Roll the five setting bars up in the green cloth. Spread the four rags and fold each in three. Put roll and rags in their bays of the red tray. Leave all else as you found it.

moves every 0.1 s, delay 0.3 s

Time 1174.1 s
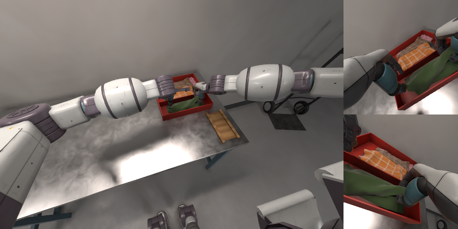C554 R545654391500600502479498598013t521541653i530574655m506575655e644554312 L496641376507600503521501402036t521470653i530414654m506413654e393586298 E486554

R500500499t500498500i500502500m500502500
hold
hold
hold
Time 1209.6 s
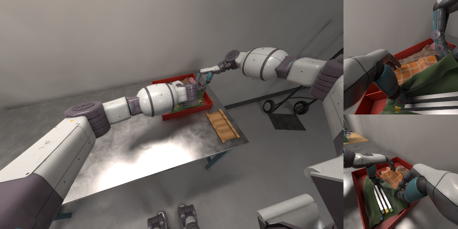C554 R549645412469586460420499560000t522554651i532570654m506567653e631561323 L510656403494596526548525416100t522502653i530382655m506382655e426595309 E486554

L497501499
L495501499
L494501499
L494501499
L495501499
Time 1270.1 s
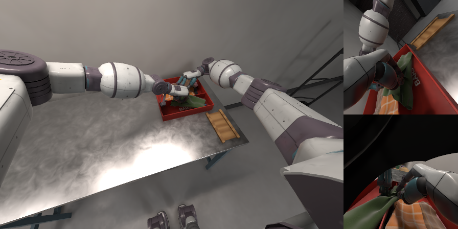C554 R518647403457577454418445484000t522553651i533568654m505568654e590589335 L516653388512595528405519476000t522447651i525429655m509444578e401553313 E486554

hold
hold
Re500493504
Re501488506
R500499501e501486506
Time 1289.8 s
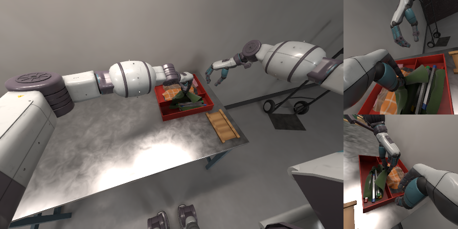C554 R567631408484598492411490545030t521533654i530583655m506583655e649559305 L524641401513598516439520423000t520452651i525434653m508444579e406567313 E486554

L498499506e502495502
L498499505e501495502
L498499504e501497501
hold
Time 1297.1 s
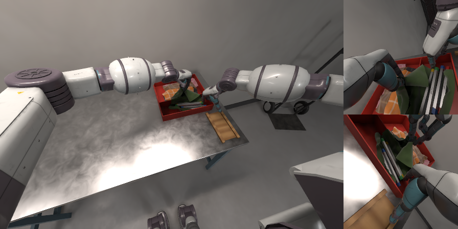C554 R565657380528595487443527577085t522486652i522629653m508554593e651559302 L523640405513598516439520423000t520452651i525434653m508444579e408565314 E486554

hold
R499500500
hold
R501500500
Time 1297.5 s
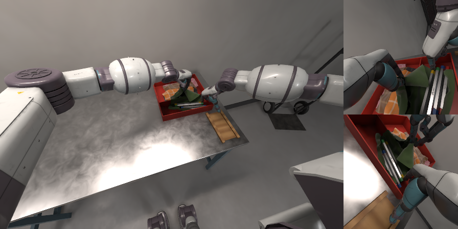C554 R563657380528595487443527577085t522486652i522629653m508554593e651559303 L523640405513598516439520423000t520452651i525434653m508444579e408565314 E486554

R503500500
R507500500
R509500500
R511499500
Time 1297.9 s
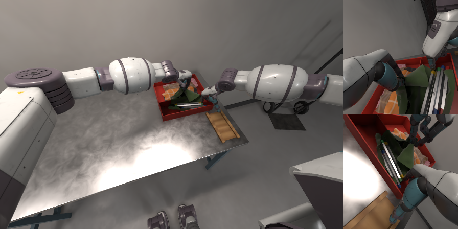C554 R563657380528595487443527577085t522486652i522629653m508554593e651559303 L523640405513598516439520423000t520452651i525434653m508444579e408565314 E486554

R511499499
R510500499
R508500499
R506500498
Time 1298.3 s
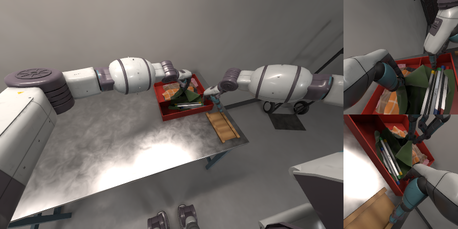C554 R566657380528595487443527577085t522486652i522629653m508554593e652558301 L523640405513598516439520423000t520452651i525434653m508444579e408565314 E486554

R505499498
R504500497
R503500497
R502500496
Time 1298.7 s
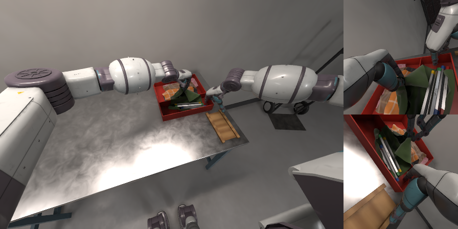C554 R570657379528595487443527577085t522486652i522629653m508554593e654557298 L523640405513598516439520423000t520452651i525434653m508444579e408565314 E486554

R502499496
R502500496
R502500496
R502501495
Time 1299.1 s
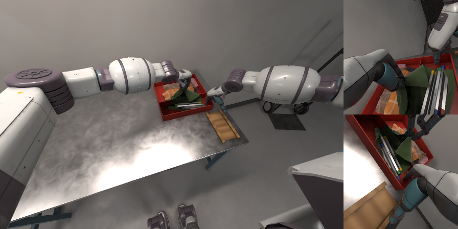C554 R571657378528595487443527577085t522486652i522629653m508554593e655557297 L523640405513598516439520423000t520452651i525434653m508444579e408565314 E486554

R502501495
R501501496
R500501497
hold
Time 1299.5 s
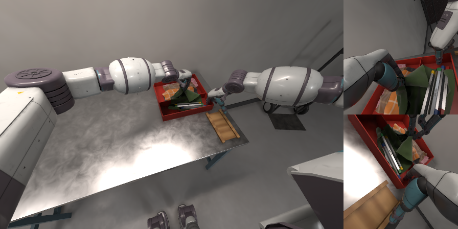C554 R572657376528595487443527577085t522486652i522629653m508554593e656556296 L523640405513598516439520423000t520452651i525434653m508444579e408565314 E486554

Rm500501500
R500500500
hold
hold
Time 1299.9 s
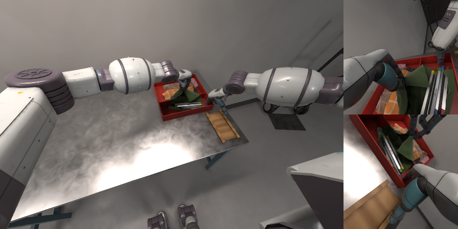C554 R573657375528595487443527577085t522486652i522629653m508554593e656556295 L523640405513598516439520423000t520452651i525434653m508444579e408565314 E486554

Rm500500501
hold
hold
hold
hold
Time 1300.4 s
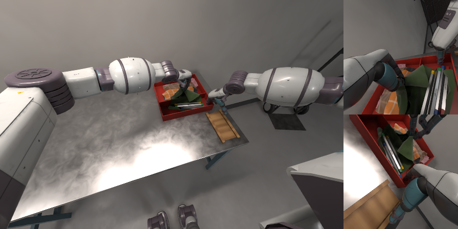C554 R573657375528595487443527577086t522486652i522629653m508555593e656556295 L523640405513598516439520423000t520452651i525434653m508444579e408565314 E486554

hold
hold
hold
hold
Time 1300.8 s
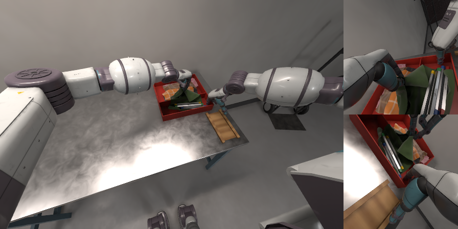C554 R573657375528595487443527577086t522486652i522629653m508554593e656556295 L523640405513598516439520423000t520452651i525434653m508444579e408565314 E486554

hold
hold
hold
hold
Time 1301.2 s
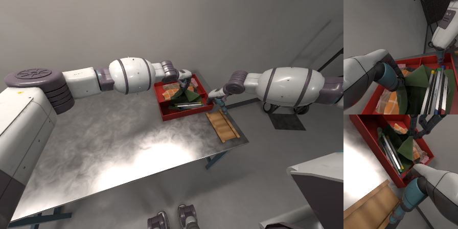C554 R573657375528595487443527577086t522486652i522629653m508554593e656556295 L523640405513598516439520423000t520452651i525434653m508444579e408565314 E486554

hold
Rm501500500
hold
hold
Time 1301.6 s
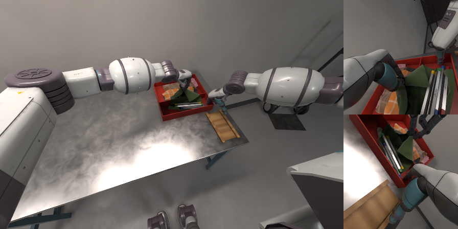C554 R573657375528595487443527577086t522486652i522629653m508554593e656556295 L523640405513598516439520423000t520452651i525434653m508444579e408565314 E486554

Rm500500499
hold
hold
Rm499500500
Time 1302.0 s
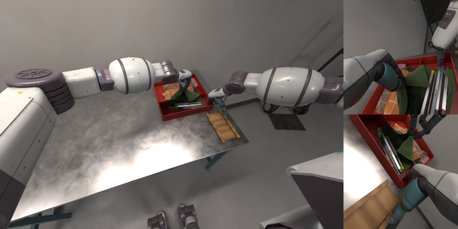C554 R572657375528595487443527577086t522486652i522629653m509554593e656556295 L523640405513598516439520423000t520452651i525434653m508444579e408565314 E486554

hold
hold
hold
Rm500499501
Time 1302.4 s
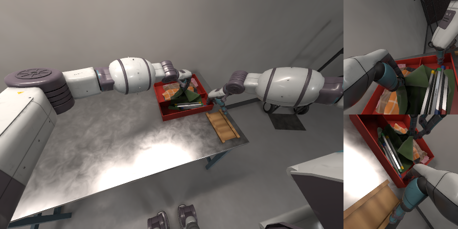C554 R573657375528595487443527577086t522486652i522629653m509555592e656556295 L523640405513598516439520423000t520452651i525434653m508444579e408565314 E486554

hold
hold
hold
hold
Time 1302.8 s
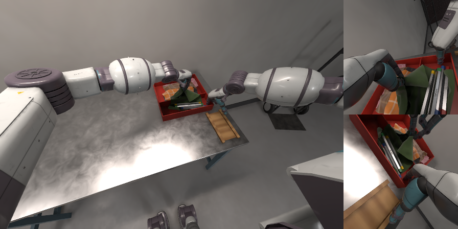C554 R573657375528595487443527577085t522486652i522629653m508554593e656556295 L523640405513598516439520423000t520452651i525434653m508444579e408565314 E486554

Rm500501500
hold
Rm500501499
hold
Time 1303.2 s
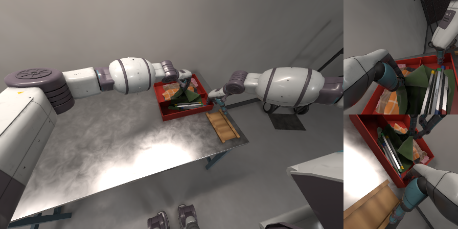C554 R573657375528595487443527577085t522486652i522629653m508554593e656556295 L523640405513598516439520423000t520452651i525434653m508444579e408565314 E486554

hold
hold
hold
hold
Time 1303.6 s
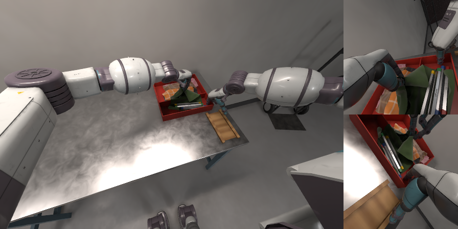C554 R573657375528595487443527577086t522486652i522629653m508555593e656556295 L523640405513598516439520423000t520452651i525434653m508444579e408565314 E486554

hold
Rm500500501
hold
hold
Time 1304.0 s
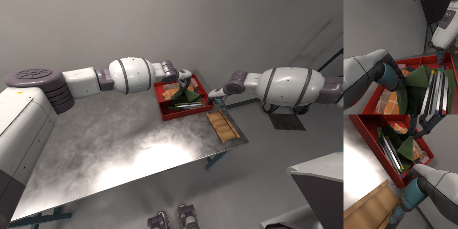C554 R573657375528595487443527577086t522486652i522629653m508555592e656556295 L523640405513598516439520423000t520452651i525434653m508444579e408565314 E486554

hold
hold
hold
hold
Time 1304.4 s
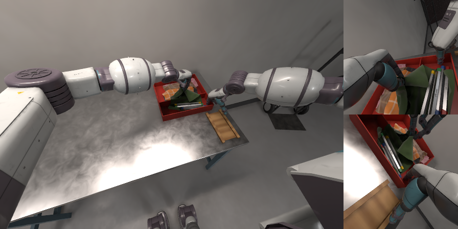C554 R573657375528595487443527577085t522486652i522629653m508554593e656556295 L523640405513598516439520423000t520452651i525434653m508444579e408565314 E486554

hold
R500500499499500499500
R500500497498500499500
R500500496498500499500m500499500
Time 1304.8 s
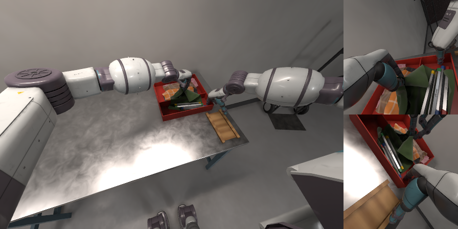C554 R573657375528595487443527577085t522486652i522629653m508554593e656556295 L523640405513598516439520423000t520452651i525434653m508444579e408565314 E486554

R501500495498501498500
R501500494497501498500
R500500495497500498500
R500500496498500498500m500500499
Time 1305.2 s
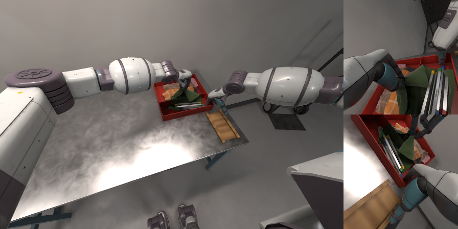C554 R573657374529595485443530577085t522486652i522629653m508554593e656556295 L523640405513598516439520423000t520452651i525434653m508444579e408565314 E486554

R500500497
R499500498
R499501499499500500500
R497501499m500501500
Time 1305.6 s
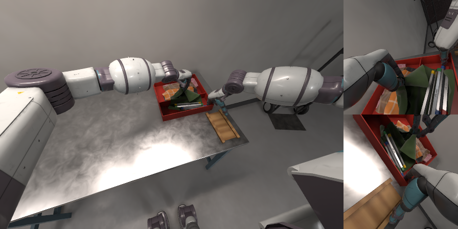C554 R573656372531593482445533577085t522486652i522629653m508554593e656556296 L523640405513598516439520423000t520452651i525434653m508444579e408565314 E486554

R496501499
R495501499
R494500500
R493500500m500500501
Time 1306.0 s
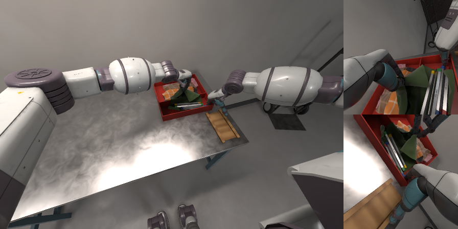C554 R572656371531593482445534576085t522486652i522629653m508554592e656557296 L523640405513598516439520423000t520452651i525434653m508444579e408565314 E486554

R493500499
R493500499
R493500499e497499505
R493500499
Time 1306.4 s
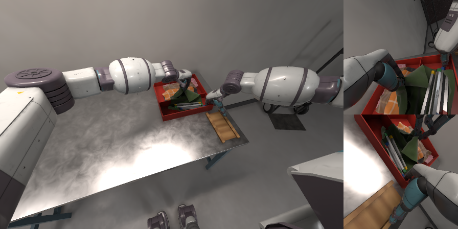C554 R570656371531593481445534576086t522486652i522629653m508555593e655557297 L523640405513598516439520423000t520452651i525434653m508444579e408565314 E486554

R494500499
R495500499
R496500499
R497500500
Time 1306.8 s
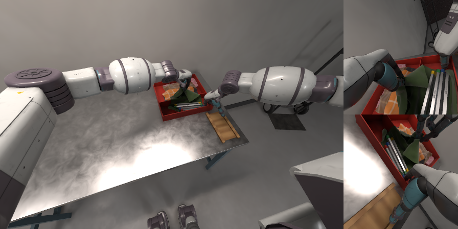C554 R567656370532593481445534576085t522486652i521629653m508555593e654557299 L523640405513598516439520423000t520452651i525434653m508444579e408565314 E486554

R498500500
hold
hold
R501500500
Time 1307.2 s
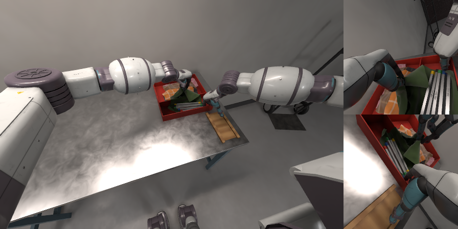C554 R565656370532593481445534576085t522486652i522629653m508555593e653558300 L523640405513598516439520423000t520452651i525434653m508444579e408565314 E486554

R503499501
R505499502
R506498503
R506498502
